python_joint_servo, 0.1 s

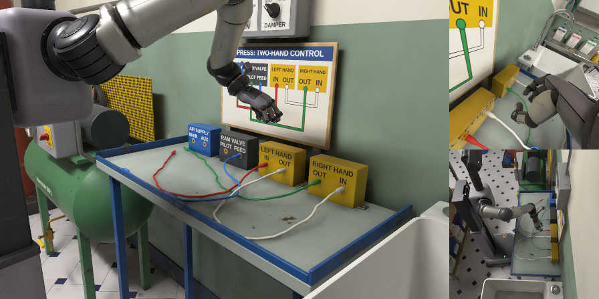R joints 130 39 33 114 72 82 -4, 507 -257 198, 46 -7 -88, -14 -99 0, 10, tips 15 23 91, 15 55 91, 5 36 62, -8 34 55. Torso joints 811. Base. Camera -270 -772 386, 73 63 -27, 66 -75 1
arm.servo_j([2.273, 0.675, 0.572, 1.989, 1.255, 1.430, -0.076])
arm.gripper.move(0.010)
arm.move_thumb(0.015, 0.023, 0.091)
arm.move_index(0.015, 0.055, 0.091)
arm.move_middle(0.005, 0.036, 0.062)
arm.move_ring(-0.008, 0.034, 0.055)
torso.move(0.811)
base.move(0.000, 0.000, 0.000)

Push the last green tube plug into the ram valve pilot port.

arm.servo_j([2.271, 0.671, 0.575, 1.987, 1.258, 1.432, -0.076])
base.move(0.001, 0.003, 0.005)
